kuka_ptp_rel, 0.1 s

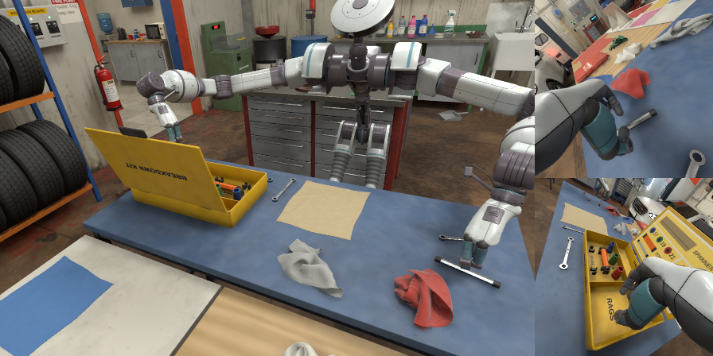R joints 82 74 -33 81 106 -84 -51, 695 -596 160, -1 0 -100, 59 81 0, 36, tips 22 30 153, 30 86 155, 6 87 155. L joints 105 66 -76 87 81 -51 4, 833 463 42, 0 1 -100, -96 29 0, 14, tips 24 -34 133, 26 -83 135, 9 -54 93. Torso joints 384. Base. Camera 1564 294 668, -76 -41 -51, -44 89 -7

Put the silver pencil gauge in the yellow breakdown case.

R: PTP_REL {A1 -0.11, A2 -0.01, A3 -0.04, A4 -0.02, A5 0.00, A6 0.08, A7 -0.05}
R: GRIP(35.9)
L: PTP_REL {A1 0.48, A2 0.00, A3 -1.19, A4 -0.11, A5 0.21, A6 0.69, A7 0.06}
L: GRIP(14.3)
SET_torso({t1 1.0})
